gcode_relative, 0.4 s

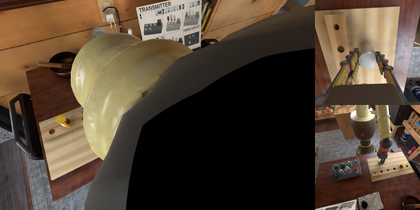R 636 259 89, 0 0 -100, -96 -29 1, 43. Camera 381 184 707, 42 -17 -89, -19 -98 10

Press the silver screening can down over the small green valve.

G91 G1 X11.7 Y-74.7 Z38.2 A0.0 B0.0 C0.0 S34.2
